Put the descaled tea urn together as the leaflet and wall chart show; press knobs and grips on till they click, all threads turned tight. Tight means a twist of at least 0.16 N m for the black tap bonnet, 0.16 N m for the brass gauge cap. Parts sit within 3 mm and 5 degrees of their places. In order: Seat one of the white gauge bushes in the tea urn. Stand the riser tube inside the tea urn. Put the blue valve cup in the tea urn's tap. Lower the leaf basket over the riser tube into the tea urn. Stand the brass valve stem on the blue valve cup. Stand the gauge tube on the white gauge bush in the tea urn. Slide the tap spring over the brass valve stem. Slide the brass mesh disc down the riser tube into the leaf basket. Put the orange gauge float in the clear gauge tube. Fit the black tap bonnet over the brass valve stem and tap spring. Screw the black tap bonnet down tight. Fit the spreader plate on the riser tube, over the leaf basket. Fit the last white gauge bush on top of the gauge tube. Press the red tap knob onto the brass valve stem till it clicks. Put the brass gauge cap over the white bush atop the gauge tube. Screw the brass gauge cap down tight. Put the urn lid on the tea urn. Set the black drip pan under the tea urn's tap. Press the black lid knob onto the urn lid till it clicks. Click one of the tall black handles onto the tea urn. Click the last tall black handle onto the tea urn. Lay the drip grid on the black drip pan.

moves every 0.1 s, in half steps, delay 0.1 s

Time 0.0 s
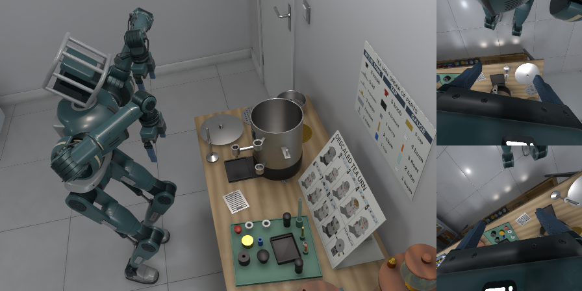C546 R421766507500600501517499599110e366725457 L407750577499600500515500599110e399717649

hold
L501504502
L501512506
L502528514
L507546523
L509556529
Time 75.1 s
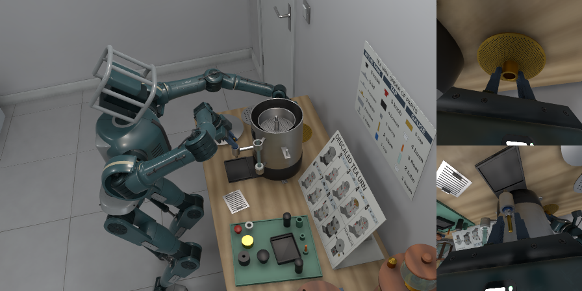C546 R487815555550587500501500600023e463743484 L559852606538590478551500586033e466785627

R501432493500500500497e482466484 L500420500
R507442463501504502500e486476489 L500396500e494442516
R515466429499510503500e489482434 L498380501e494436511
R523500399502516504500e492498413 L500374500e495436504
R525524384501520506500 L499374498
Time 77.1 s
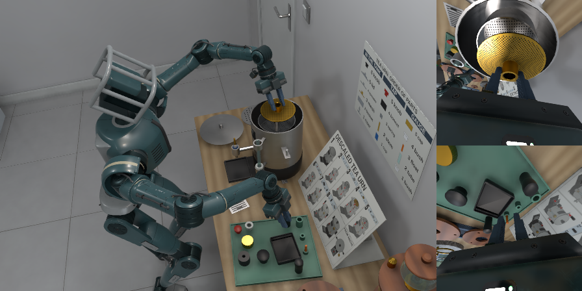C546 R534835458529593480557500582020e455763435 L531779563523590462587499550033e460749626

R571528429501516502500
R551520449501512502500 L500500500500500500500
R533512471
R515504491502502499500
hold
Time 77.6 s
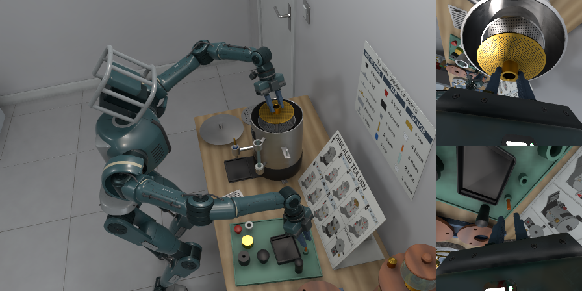C546 R545840446526594478565500576020e460770441 L531779562522590462587500549033e461749626

hold
hold
hold
hold
L500502500
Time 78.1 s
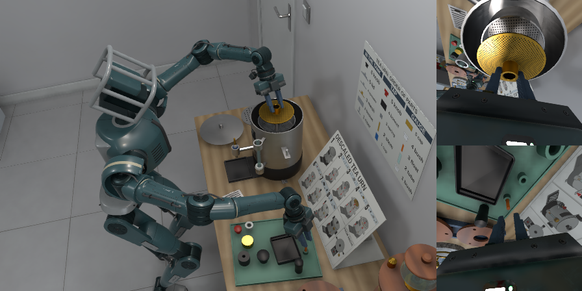C546 R546840446526594478565500576020e460770441 L531779562522590462587500549033e461749626

L500508500
L498512501
L498512501498500501500
L498510501
L498510501
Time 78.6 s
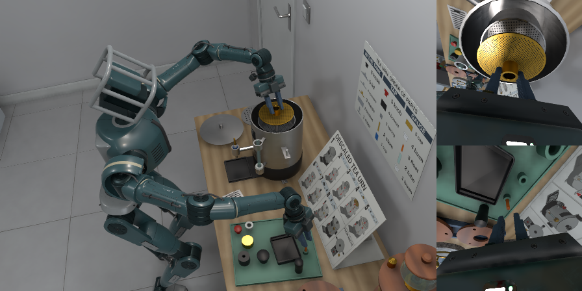C546 R546840446526594478565500576020e460770441 L530782562521590461587501549033e461750627

L500512500
L500512500
L500512500
L500510500
L500512500
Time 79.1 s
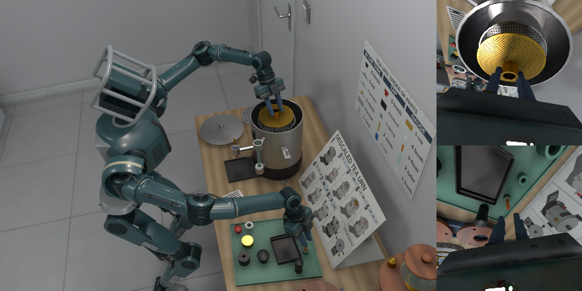C546 R546840446526594478565500576020e460770441 L530785562521590461587501549033e461751628

L500512500
L500512500
L500510500
L500510500
L500512500
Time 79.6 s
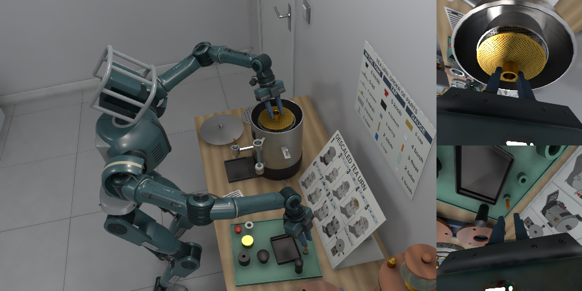C546 R546840446526594478565500576020e460770441 L530788562522590461587500549033e461753629

L498512501
L498512501
L500510500
L502510499
L500508500
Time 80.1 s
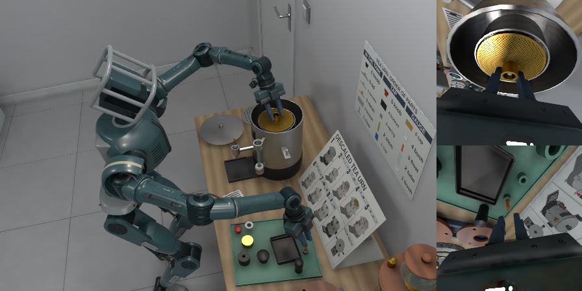C546 R546840446526594478565500576020e460770441 L530791562522590461587500549033e461754629

hold
hold
L500500500
L500508500e498496501
L500520500
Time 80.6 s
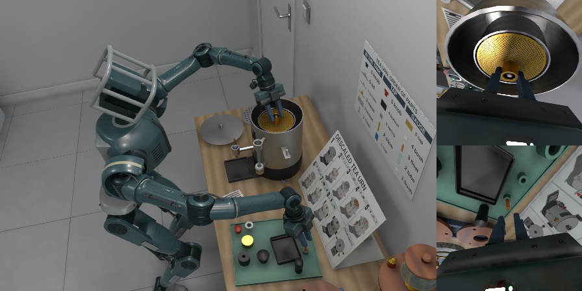C546 R546840446526594478565500576020e460770441 L530792562522590461587500549033e461755629

L500536500
L500548500
L500542500
L499528498500500500519
L500514500
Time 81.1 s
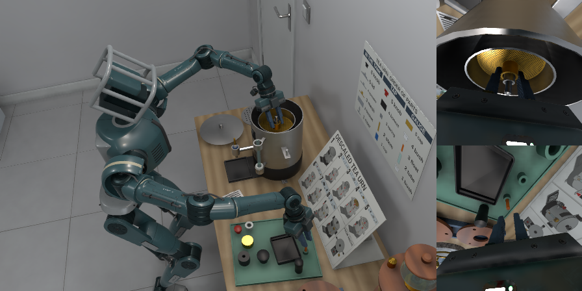C546 R546840446526594478565500576020e460770441 L530801562522590461587500549036e462758631

hold
hold
hold
hold
R500506500
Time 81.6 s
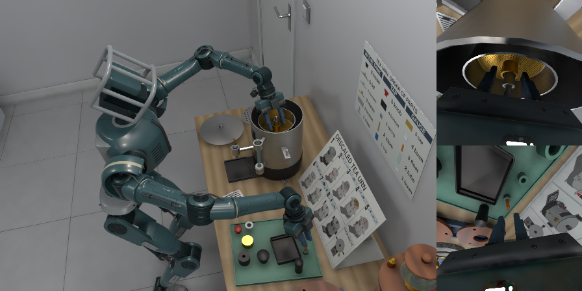C546 R546840446526594478565500576020e460770441 L530802562522590461587500549052e462759631

R500514500
R500522500
R500526500
R500528500
R500526500
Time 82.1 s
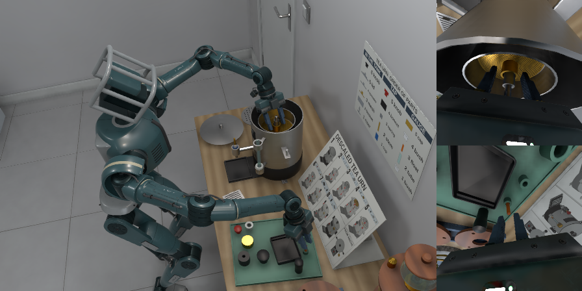C546 R546845446526594478565500576020e461773442 L530802562522590461587500549052e462759631

R500522500
R500516500
hold
hold
R501500502500502500480
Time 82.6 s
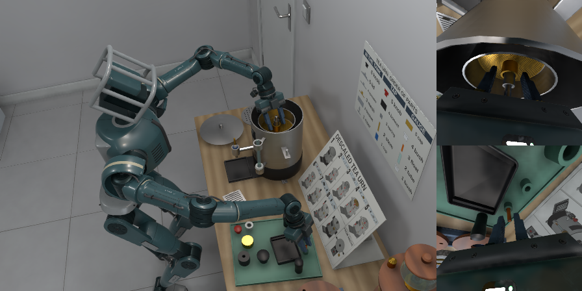C546 R546848446526594478565500576020e461775442 L530802562522590461587500549052e462759631

hold
hold
hold
hold
hold
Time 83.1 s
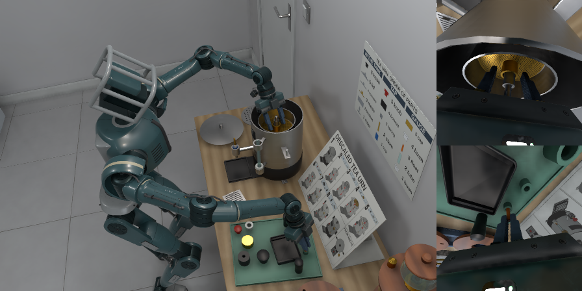C546 R546848446526594478565500576007e461775442 L530802562522590461587500549052e462759631

R500488500 L500484500
R500474500 L500466500
R499458498 L499442498e496472491
R498448501 L498428501e494462487
R495432509 L496420511
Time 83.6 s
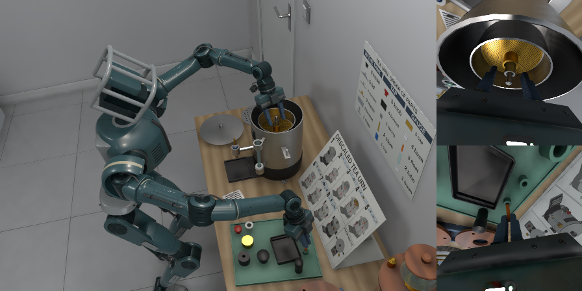C546 R546841446526594478565500576007e460771441 L530792562522590461587500549052e461754629

R491418522500498500500 L494426529500498500492
R480412547498490501500e483444492 L487450570504492503500
R469416570498480501500e484440494 L478480608507484506500
R463424586500476500500 L474506627509482505500
R460432594500476500500 L473520630509482505500
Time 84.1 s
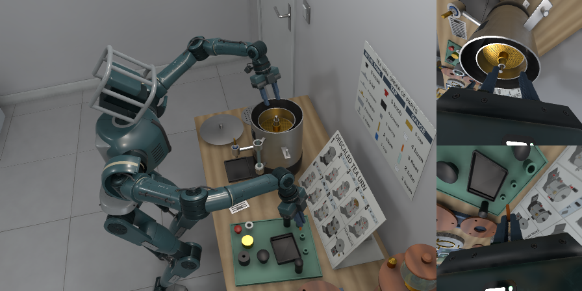C546 R541821458528594480558500582007e458760440 L527781579522591466583501556044e455750635

R459438597500478500500 L474538623508482507500e448518564
R457438597501478502500 L475556616508482507500
R457438597501476502500 L478576603508482507500
R458438599500476500500 L479592592508482507500
R457440597500476500500 L483604581508482507500
